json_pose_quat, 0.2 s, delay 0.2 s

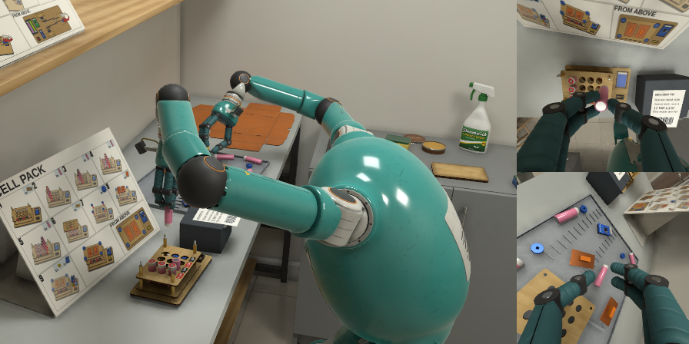R 502 -321 120, 22 69 -69, 65 42 63, 22, tips 0 -20 145, 12 19 147, -12 19 147. L 458 185 187, 1 7 -100, -9 -99 -7, 8, tips 0 14 145, 12 -12 146, -12 -11 147. Base. Camera 28 1426 858, 16 -90 -41, -98 -21 6
{"right": {"position": [0.502, -0.321, 0.120], "rotation": [0.043, -0.367, -0.842, -0.393], "gripper": 0.022, "thumb": [0.000, -0.020, 0.145], "index": [0.012, 0.019, 0.147], "middle": [-0.012, 0.019, 0.147]}, "left": {"position": [0.458, 0.185, 0.187], "rotation": [0.036, -0.998, 0.043, -0.003], "gripper": 0.008, "thumb": [0.000, 0.014, 0.145], "index": [0.012, -0.012, 0.146], "middle": [-0.012, -0.011, 0.147]}, "base": [0.000, 0.000, 0.000]}

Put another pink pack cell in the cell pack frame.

{"right": {"position": [0.503, -0.434, 0.108], "rotation": [-0.032, -0.143, -0.968, -0.204], "thumb": [0.000, -0.019, 0.145]}, "left": {"position": [0.441, 0.248, 0.171], "rotation": [0.039, -0.998, 0.043, 0.000], "gripper": 0.000, "thumb": [0.000, 0.006, 0.143], "index": [0.012, -0.007, 0.145], "middle": [-0.012, -0.004, 0.144]}}
